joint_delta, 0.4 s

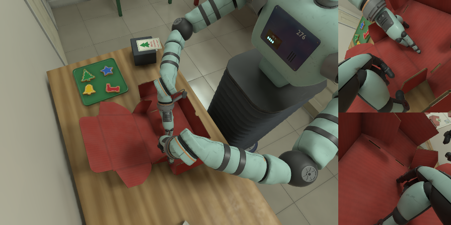R joints 55 26 -57 78 82 -60 0, 505 6 10, 0 0 -100, 39 92 0, 62, tips 13 -12 102, 13 90 104, 5 36 63. L joints 62 34 -43 73 98 -88 -27, 576 118 104, 21 23 -95, -5 97 22, 17, tips 14 -19 90, 14 -60 91, 5 -37 62. Torso joints 295. Base. Camera 680 285 759, -25 -41 -87, -89 44 5

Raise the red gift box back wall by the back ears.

R492496499490495512487485t503506501i501494502m500500500 L486489499480483520474493t501495500i500505500m500500499
